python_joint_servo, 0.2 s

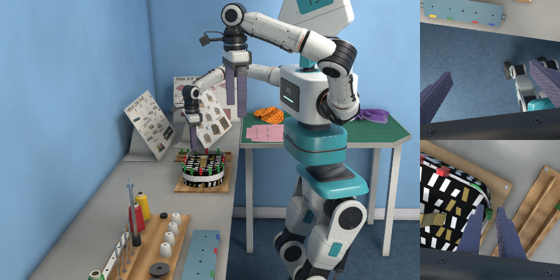R joints 102 56 -113 95 96 -76 37, 481 -322 105, 0 0 -100, 2 -100 0, 21. L joints 150 43 -124 76 -53 111 -153, 431 329 463, 0 0 -100, 0 -100 0, 128. Torso joints 375. Base. Camera 705 1496 790, -15 -93 -34, -98 18 -4
right.servo_j([1.783, 0.969, -1.973, 1.666, 1.672, -1.332, 0.639])
right.gripper.move(0.021)
left.servo_j([2.621, 0.750, -2.160, 1.323, -0.921, 1.943, -2.670])
left.gripper.move(0.128)
torso.move(0.375)
base.move(0.000, 0.000, 0.000)

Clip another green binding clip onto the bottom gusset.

right.servo_j([1.799, 0.999, -1.963, 1.648, 1.682, -1.362, 0.636])
left.servo_j([2.621, 0.749, -2.159, 1.323, -0.921, 1.943, -2.669])
